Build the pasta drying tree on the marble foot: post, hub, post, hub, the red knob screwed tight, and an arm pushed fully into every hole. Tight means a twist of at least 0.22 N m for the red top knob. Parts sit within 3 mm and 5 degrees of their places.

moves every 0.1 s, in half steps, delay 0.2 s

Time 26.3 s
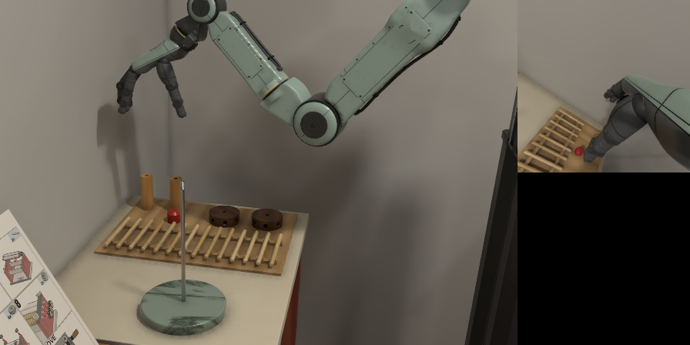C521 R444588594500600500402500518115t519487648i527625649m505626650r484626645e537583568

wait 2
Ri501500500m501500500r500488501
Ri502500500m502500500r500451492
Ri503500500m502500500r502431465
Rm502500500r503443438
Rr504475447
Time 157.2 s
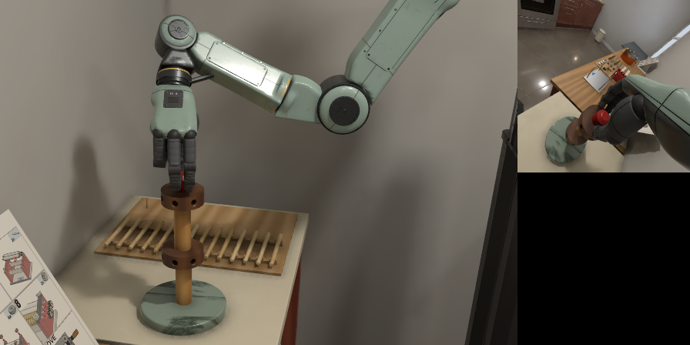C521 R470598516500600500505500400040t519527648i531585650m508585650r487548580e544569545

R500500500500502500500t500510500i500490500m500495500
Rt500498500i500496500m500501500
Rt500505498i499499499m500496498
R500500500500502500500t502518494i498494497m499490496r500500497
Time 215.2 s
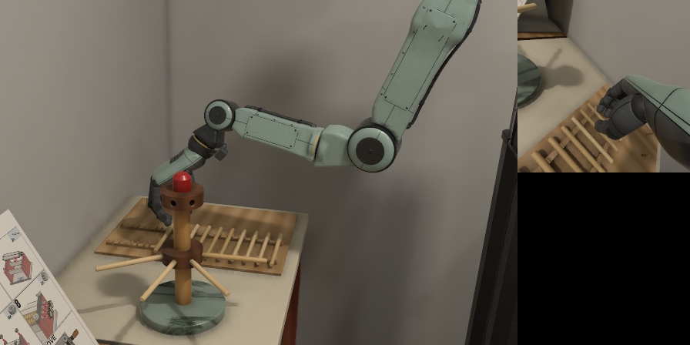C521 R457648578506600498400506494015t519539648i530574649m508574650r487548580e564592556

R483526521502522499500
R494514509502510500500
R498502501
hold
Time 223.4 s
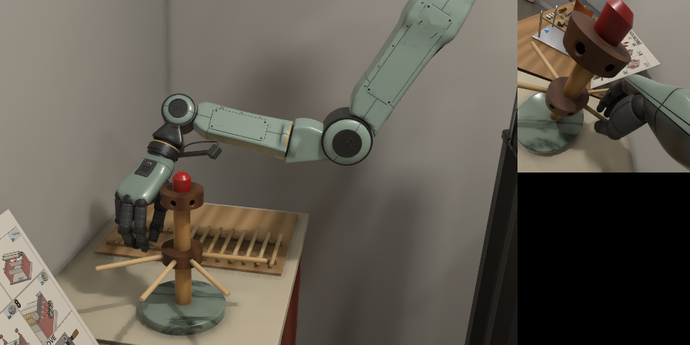C521 R450636527496600495450494414017t520538649i531575650m508574650r487549579e549587549

R501464529502518499500t500501500i500499500m500499500r500499500
R504476552501530496500t500498500r500500501
R505488565501534496500
R506498567501536494500
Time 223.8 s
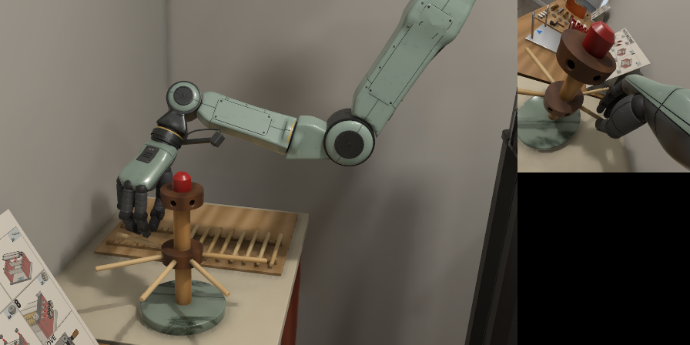C521 R451630531496600496442495419012t520542648i531573650m508573649r487548579e550587550

R508506568503536495500
R511510566503536497500
R513516565503536497500
R514520563503536497500
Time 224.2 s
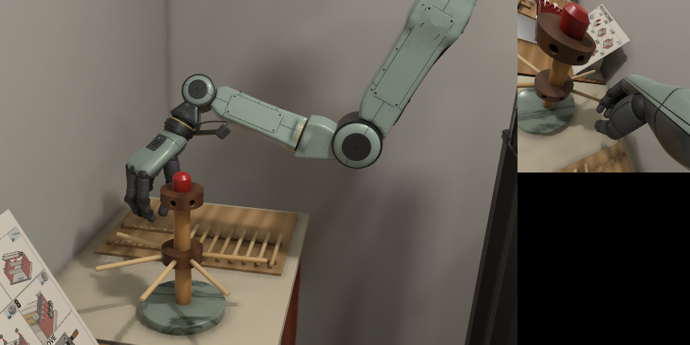C521 R453630548499600498420498441015t520539648i531573650m508573650r486549580e557590553

R512528562503536497500
R512532561503536497500
R511536558503536497500
R509540558503536497500
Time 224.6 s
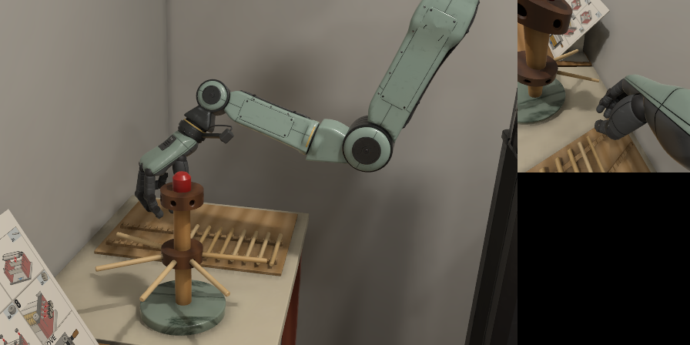C521 R456635562501600499406501465015t520539648i531573650m508573650r486549580e562592554

R507542555503536497500
R505544555503536497500
R503548554503536497500
R502550550503536497500
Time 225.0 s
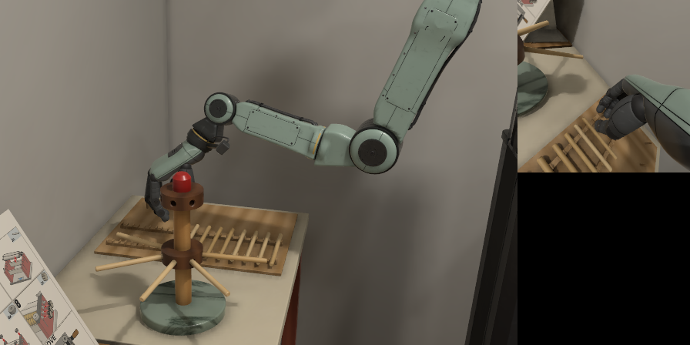C521 R457643573504600499401504489015t520539648i531573650m508573650r486549580e565593554

R501546539503532497500
R498538526503524497500
R499522512502514499500
R499508504
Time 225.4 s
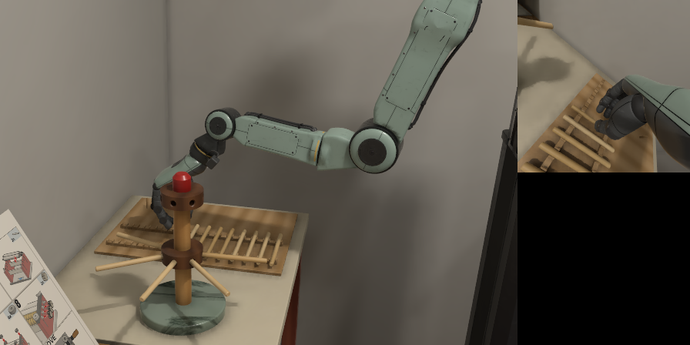C521 R458654584507600498401507516015t520539648i531573650m508573650r486549580e565593555

hold
hold
R500516498
R501534496
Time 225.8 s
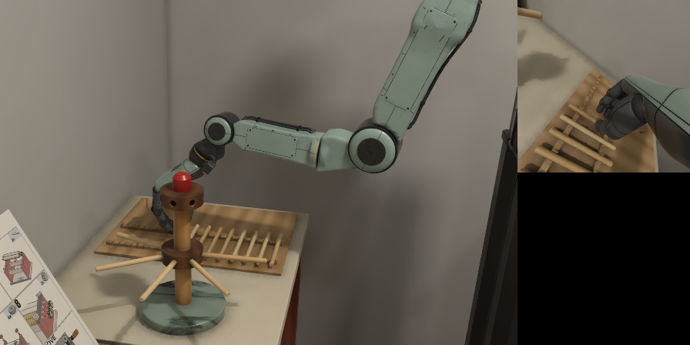C521 R458655584507600499402507518015t520539648i531573650m508573650r486549580e565593555

R500536498
R500526500
R500514500
hold
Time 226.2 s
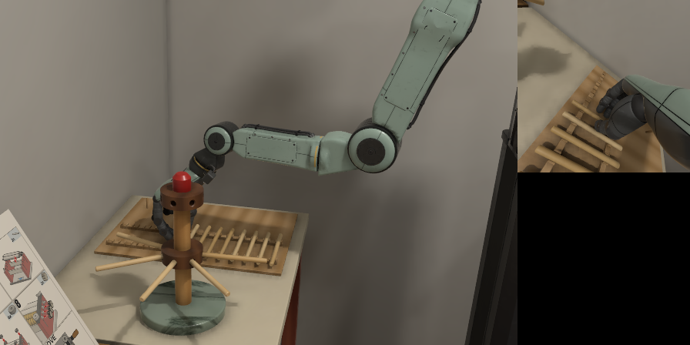C521 R458662584507600499402507518014t520540648i531573650m508573650r486549580e564592555

R502502499t500499501
hold
hold
Rt500497500
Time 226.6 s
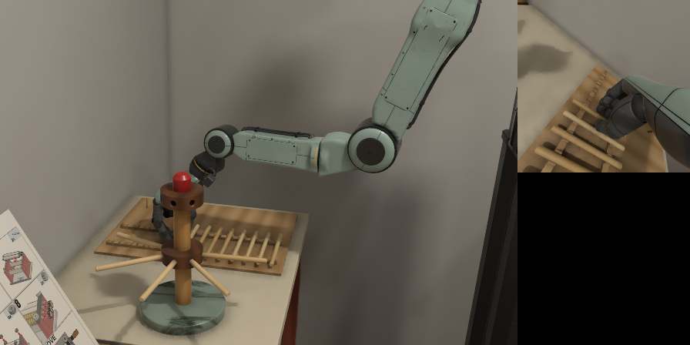C521 R458663584507600499402507518013t520541649i531573650m508573650r486549580e565593555

Rt500503500i500497500m500497500
Rt500504500i500495500m500495500
Ri500495500m500495500
Ri500495500m500495500
Rt500504499i499499499m500499499r500500499
Rt501512496i499496498m500496497r500500497
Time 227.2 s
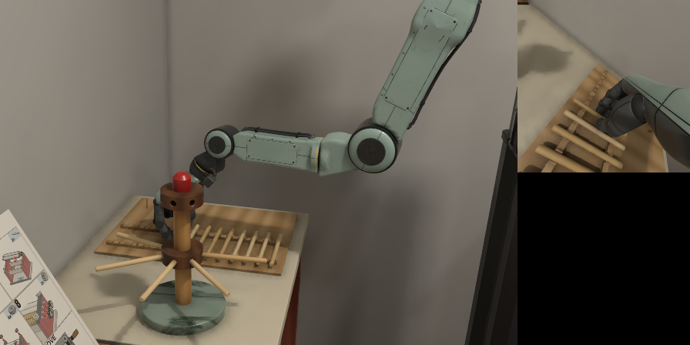C521 R458663584507600499402507518008t520543649i531569650m508569650r486549580e565593555

R500492500t502519493i498493497m499493496r500500496
R500478500t502519493i498492497m499492496r500500496
R500468500i498491497r500500497
R500468500r500500497
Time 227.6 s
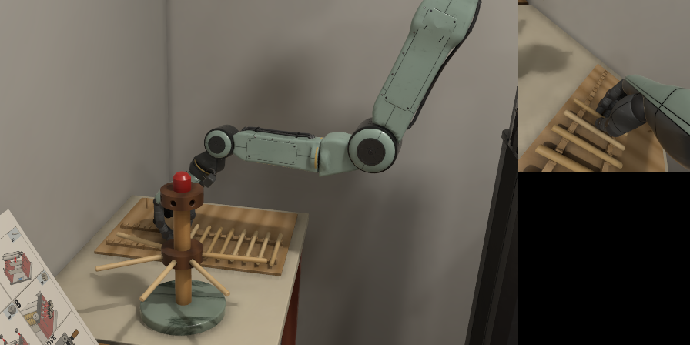C521 R458661584507600499402507518005t520545648i530569650m508569649r487549577e565593555

R498476500r500500497
Rr500501497
Rr500501497
hold
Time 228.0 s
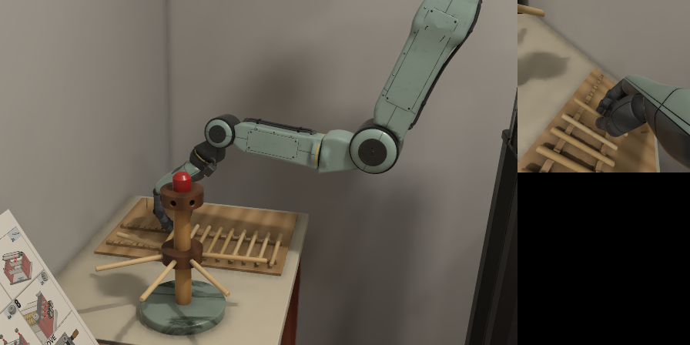C521 R458656584507600499402507518005t520545648i530569650m508568649r487549572e565593555

Rt501517494r500501497
R508492492500504500500
R520478476501512502500
R538468454503520505500r500501499
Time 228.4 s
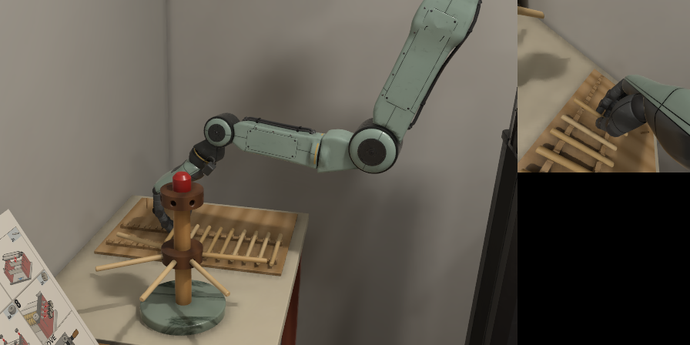C521 R458655583507600499402507519005t519545648i530569650m508568649r486550568e566593554

R553464433502526507500
R562464420502530507500
R563466416501530504500
R561466416501528504500
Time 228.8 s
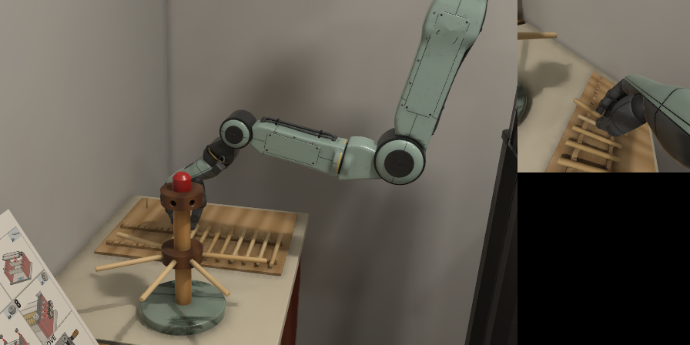C521 R469647570501600500407501537005t519545648i530569650m508568649r486551568e582597547

R561468416501526504500
R561468416501526504500
R557470417501524504500
R547476425501522504500
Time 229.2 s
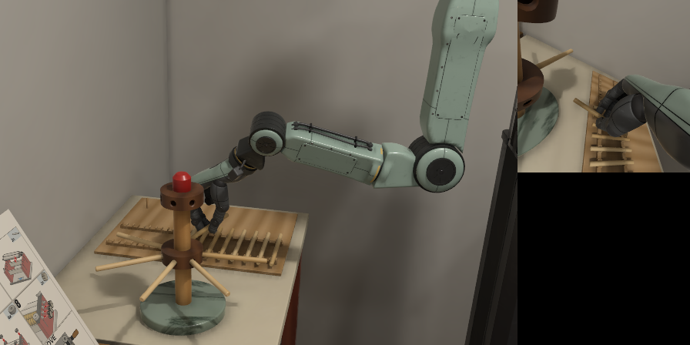C521 R480641554497600501415497553005t519545648i530569650m508568649r486551568e593598544

R533484438500518502500
R517492457500512500500
R505498479
hold
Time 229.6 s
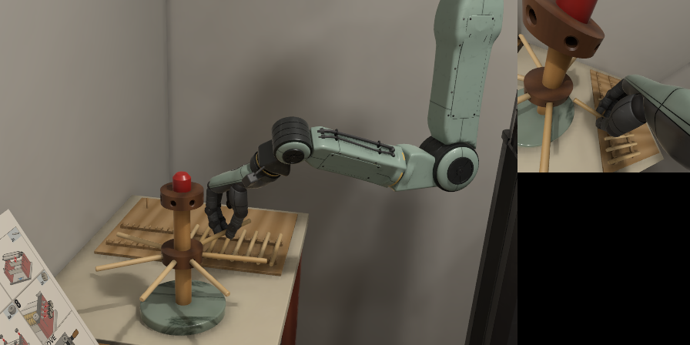C521 R490636538493600503425493566005t519545648i530569650m508568649r486551568e599597546

hold
hold
R495500495498500500500
R490500491496500499500
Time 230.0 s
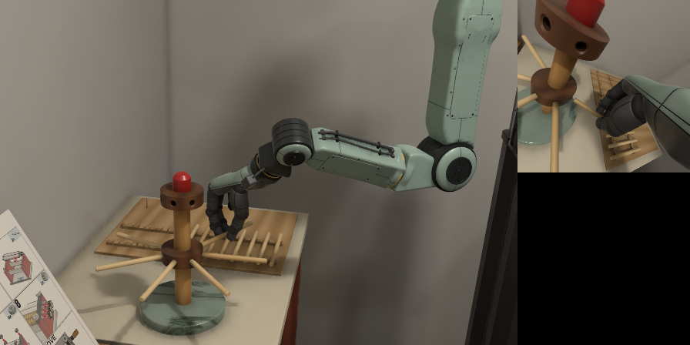C521 R490636538494600503425493566005t519545648i530569650m508568649r486551568e599598546

R487500487
R485500484
R482500481
R482500481
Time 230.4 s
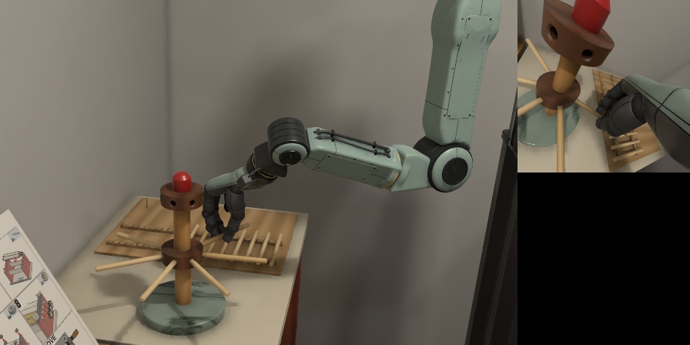C521 R487636535494600501425495566005t519545648i530569650m508568649r486551568e596598545

R487500485
R492500490
hold
R498500500
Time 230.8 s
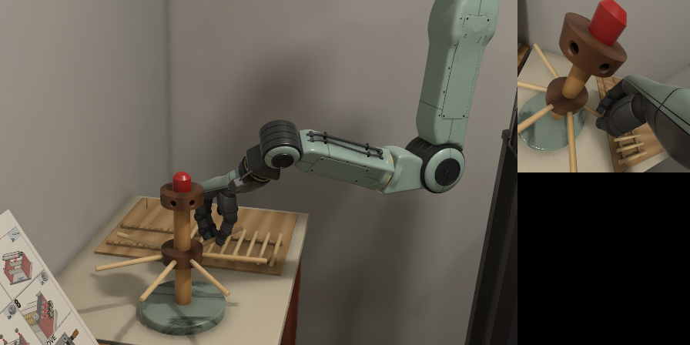C521 R484636532494600502426495567005t519545648i530569650m508568649r486551568e592598543

hold
hold
Rt501513496i499493498m500494498
Rt500504499i500498499m500498499
Rt500499500i500501500m500501500
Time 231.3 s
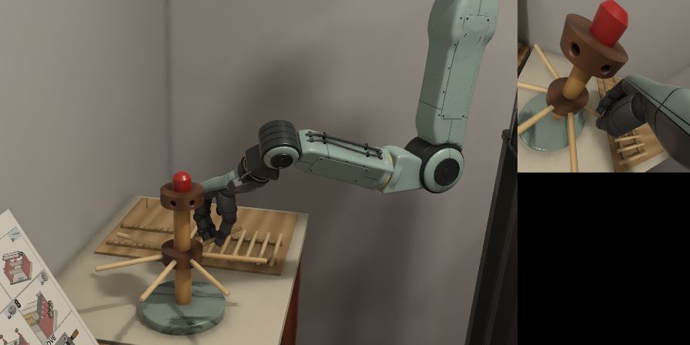C521 R484636532494600501425495566005t519545648i530568650m508568649r486551568e592598543

hold
Ri500501500m500501500
Rt501500500i500501500m500501500
Rt501498500i500503500m500503500
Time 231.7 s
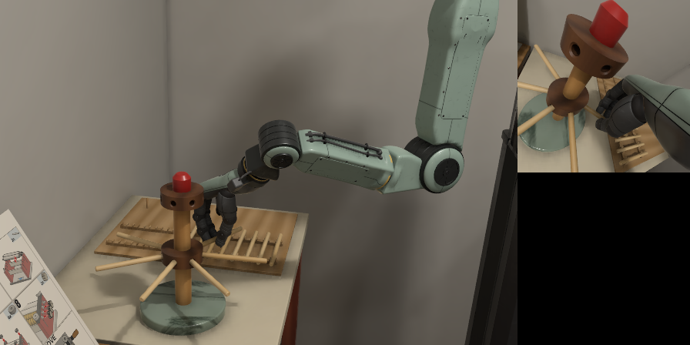C521 R484636532494600501425495566008t519543648i530570650m508570650r486551568e592598543

Rt500496500i500504500m500503500
Ri500503500r500499502
Rt500497500m500502500r500498506
Rr500499506
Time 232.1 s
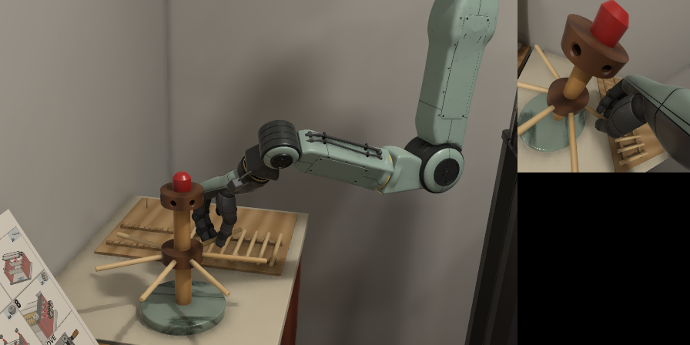C521 R484636532494600501425495566014t519540648i530574650m508573650r486551568e592598543

Rr500499507
Rr500499506
Rr500499505
hold
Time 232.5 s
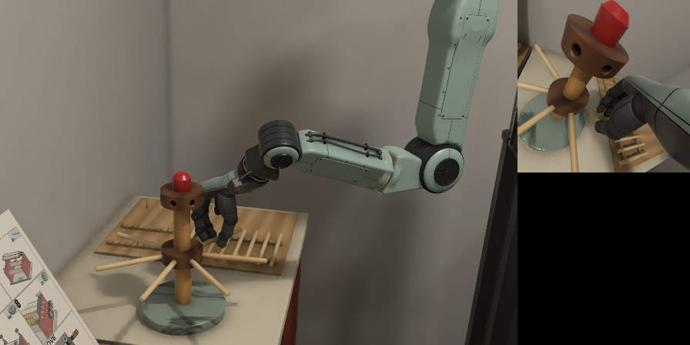C521 R484636532494600501425495566017t519538648i530574650m508574650r486550575e592598543

R500496500t500501500i500499500m500499500
R502478500t501503500
R500462508500498500500t500501500
R488466540500490498500t500502500i500498500m500499500
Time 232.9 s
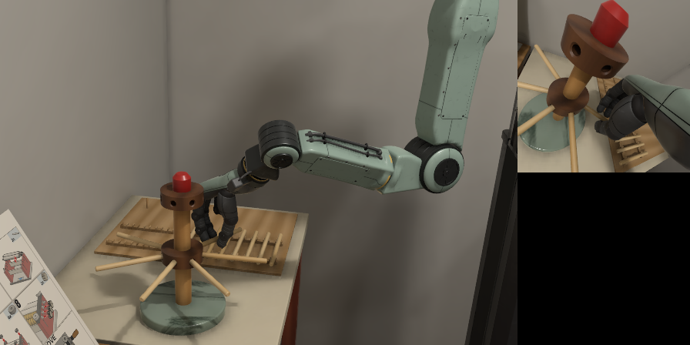C521 R484635532494600501425495566016t519539648i530574650m508574650r487549579e591598543

R476482572499480496500t500499500i501500500
R468506589497476495500
R465526594497476495500i500501500
R466544591499474494500
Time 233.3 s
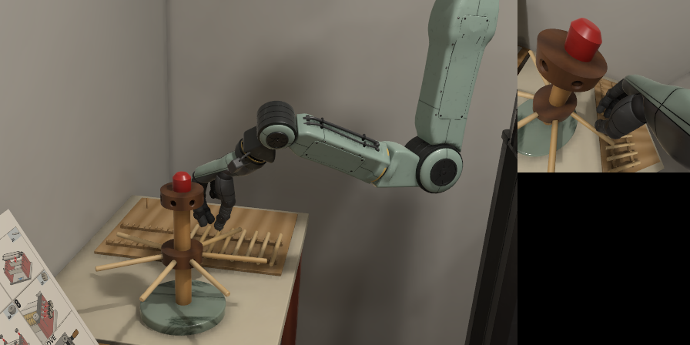C521 R481629542497600500419497558014t519540648i531573650m508573650r487549579e590598544

R465552584499472494500
R466558582499472496500
R466558582499474498500
R468558581501474496500
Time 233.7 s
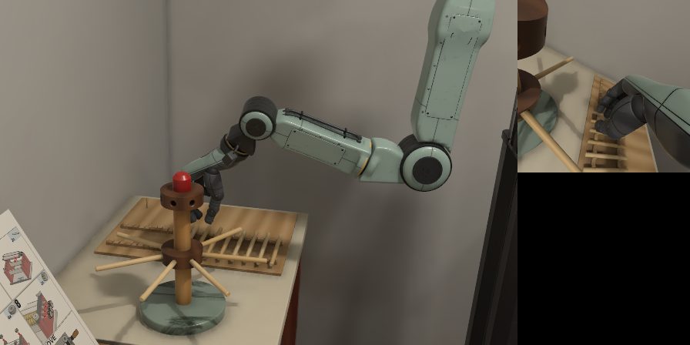C521 R473639561503600498409503540015t519539648i531573650m508573650r487549579e584597546

R469556577500476498500
R475548560500480498500
R484536541500486498500
R493518521
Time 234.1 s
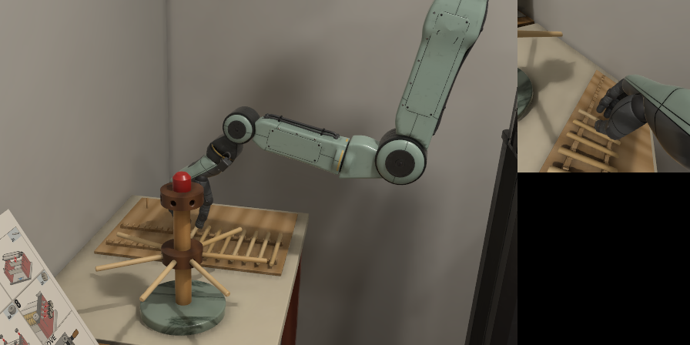C521 R467650577506600498403506524015t519539648i531573650m508573650r487549579e576596550

hold
hold
hold
R500518500500498500500
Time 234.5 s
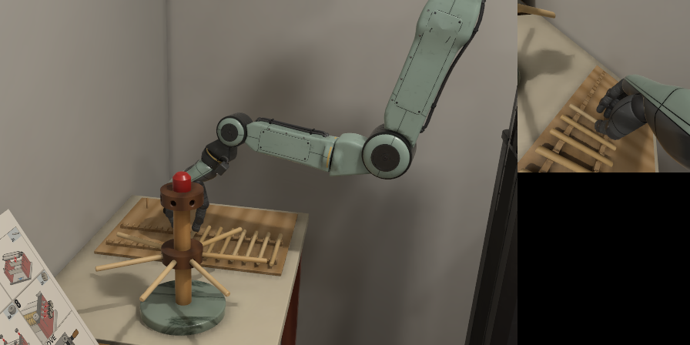C521 R465655582507600499402507518015t519539648i531573650m508573650r487549579e572595553

R498534501
R498536501
R500528500
R502516499
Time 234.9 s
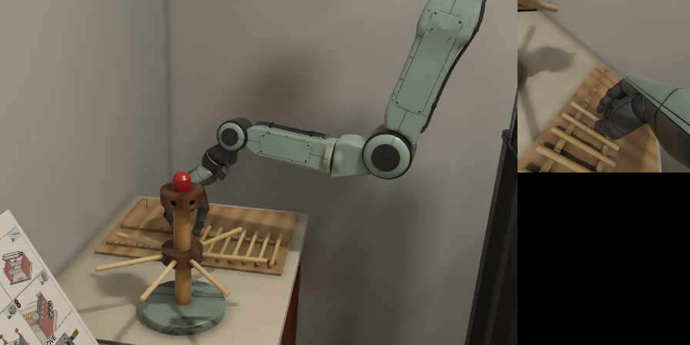C521 R465660583507600499402507517015t519539648i531573650m508573650r487549579e571595553

hold
hold
Rt500499501
Rt500500501i500498500m500499500
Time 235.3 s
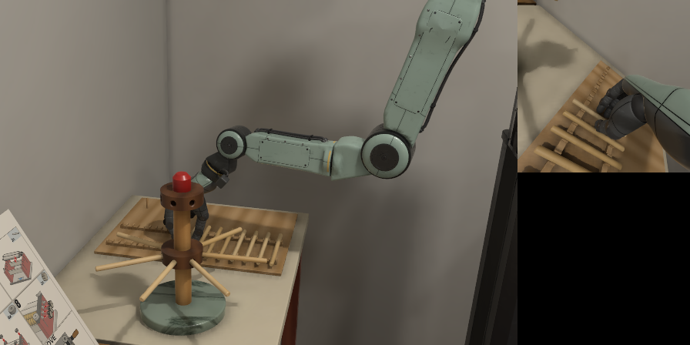C521 R465663583507600499402507517014t519540648i531573650m508573650r487549579e572595553

Rt500503500i500495500m500496500
Rt500505500i500495500m500496500
R500500500t500505500i500495500m500496500
Rt500499500i500499500m500495500
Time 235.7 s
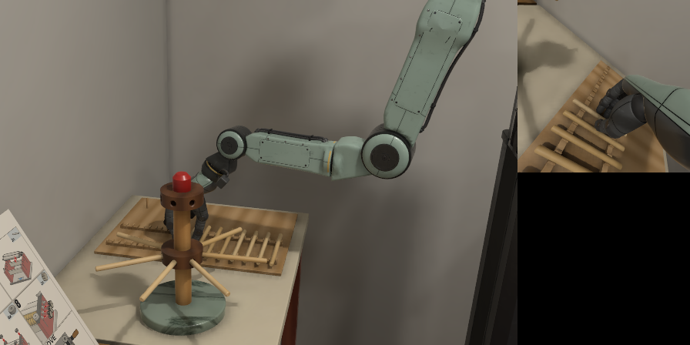C521 R465663582507600499402507517010t519542649i531570650m508570650r487549579e572595553

Rt500504498i500497499m500499499
Rt501513496i499495498m500497498r500500497
Rt502520493i498492497m500494496r500500496
Rt502519493i498491496m499492496
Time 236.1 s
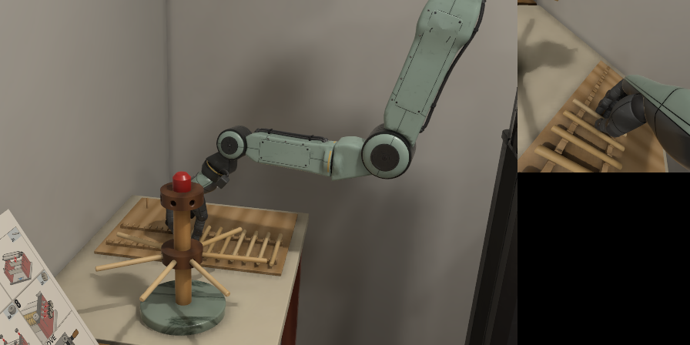C521 R465663582507600499402507517007t519542649i531568650m508568650r487549579e572595553

Rr500500497
R500498500t502518494r500500497
R500486500r500500497
R500472500r500501497
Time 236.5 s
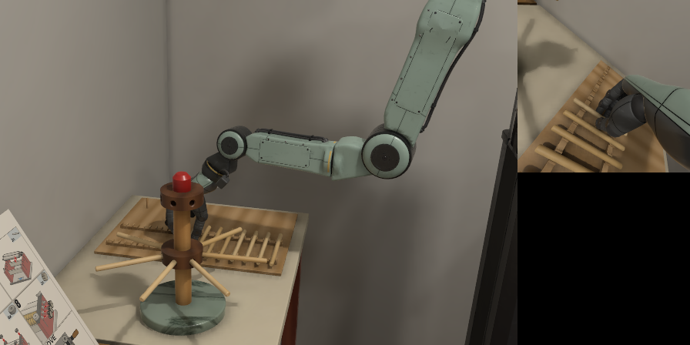C521 R465663582507600499402507517005t519545648i530568650m508568649r487549575e572595553

R500466500
R500472500r500501497
R498484500
R498494501r500501497
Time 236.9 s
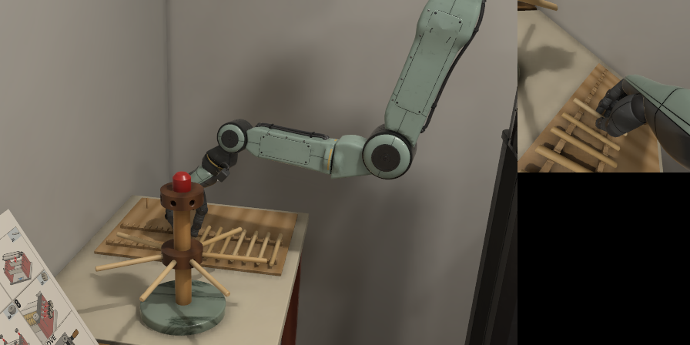C521 R465657582507600499402507517005t519545648i531568650m507568649r487550571e572595553

hold
hold
R502486482500494502500
R503470462501488506500
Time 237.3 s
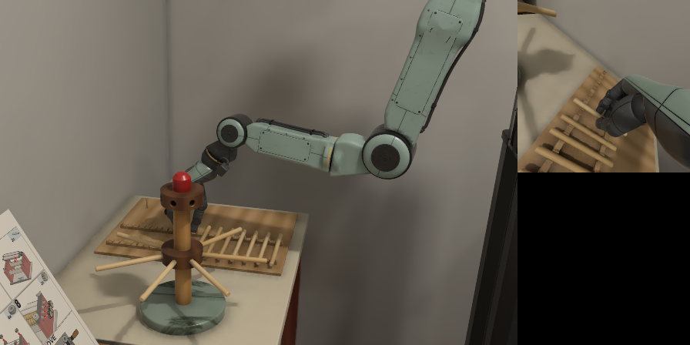C521 R465656583507600499402507517005t519545648i531568650m507568649r486551568e572595553

R504462439500484508500
R505458421500480508500
R500454414501478506500
R498454413501480506500
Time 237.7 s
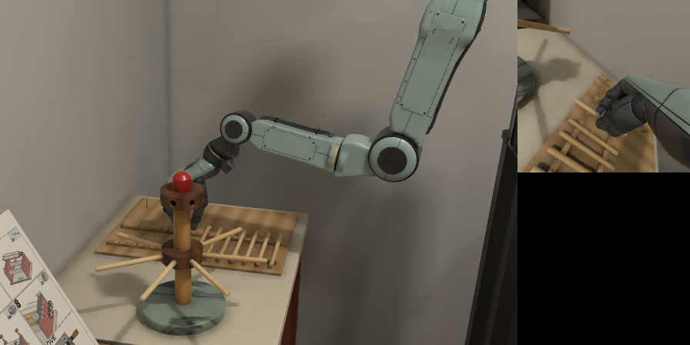C521 R465649573502600500400502508005t519545648i531568649m507568649r486551568e577596549

R496454415500480508500
R497458419498480508500
R499470436499484506500
R501484455499488504500
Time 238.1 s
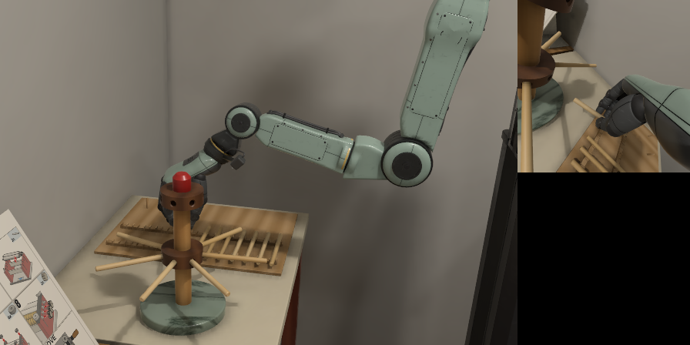C521 R465639554496600501400496492005t519545648i531568649m507568649r486551568e580597546

R500494475
hold
hold
hold
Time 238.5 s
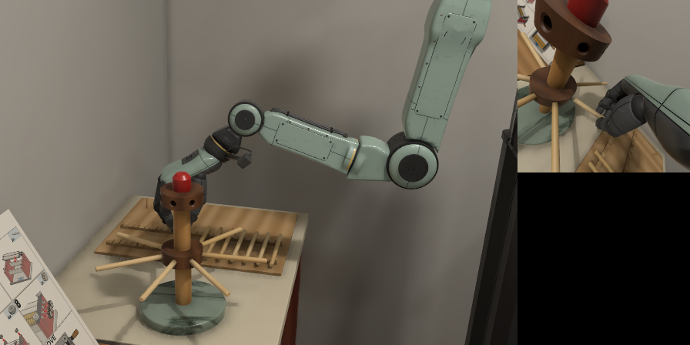C521 R465636545494600501401494485005t519545648i531568649m507568649r486551568e581597546

R501500494498500501500
R503498486
R505500481
R503500478
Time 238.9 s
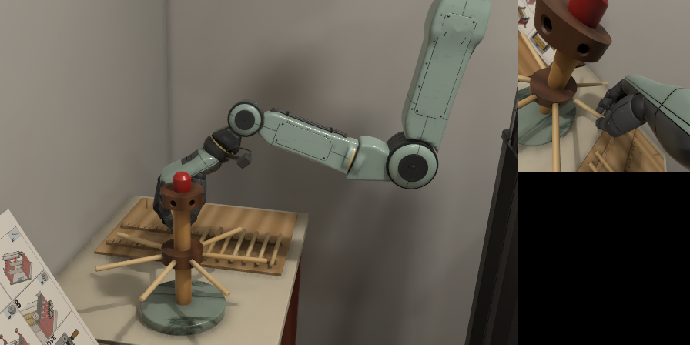C521 R465636544493600499401493485005t519545648i531568649m507568649r486551568e582597545

R504502476
R504500476
R502500482
R501500488
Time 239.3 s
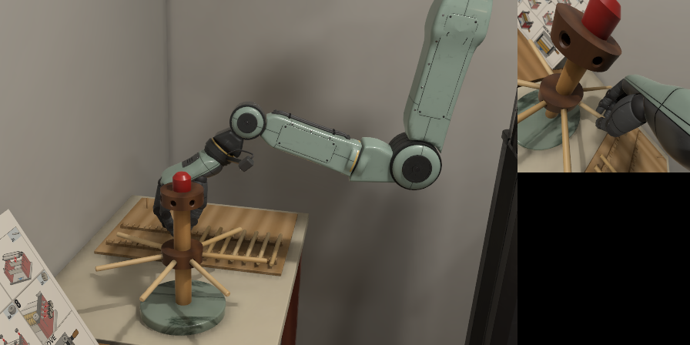C521 R465636540493600500401493485005t519545648i531568649m507568649r486551568e583597545

hold
hold
Rt501513496i499493498m500494498r500501500
Rt500505499i500498499m500498499
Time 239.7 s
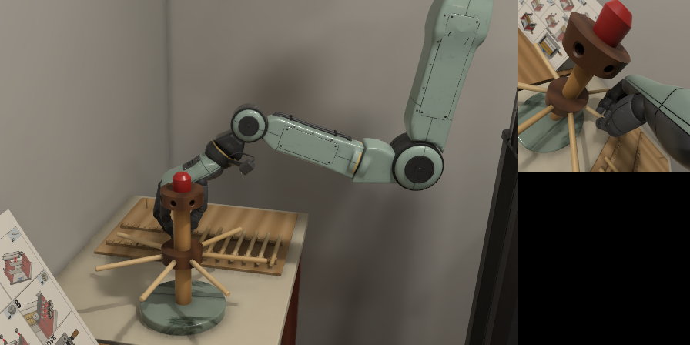C521 R466636537493600500401493485005t519545648i531568649m507568649r486551568e583597545

Rt500499500i500501500m500501500r500499500
Rr500499500
Ri500501500m500501500
Rt500500499i500501500
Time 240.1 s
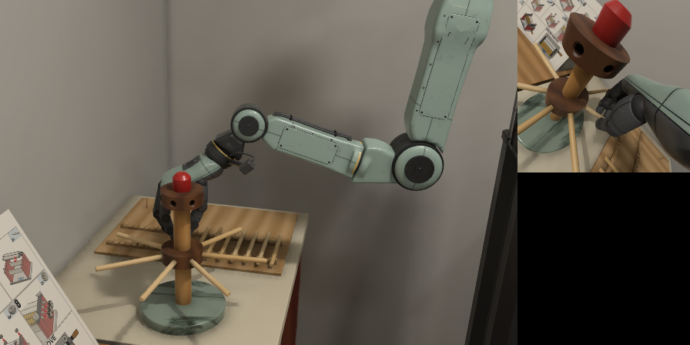C521 R466636537493600499401493485008t519543649i531569650m508570650r487551568e583597545

Rt500497500i500503500m500503500
Rt500496500i500503500m500504500
Rm500503500r500500502
Rt501498500i500502500r500499506
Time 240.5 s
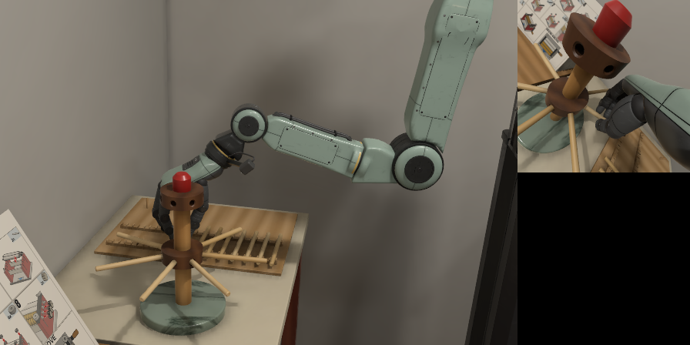C521 R466636537493600499401493485012t519541648i531572650m508572650r486550568e583597545

Rr500497507
Rm500501500r500498507
Rt500499500r500500506
hold
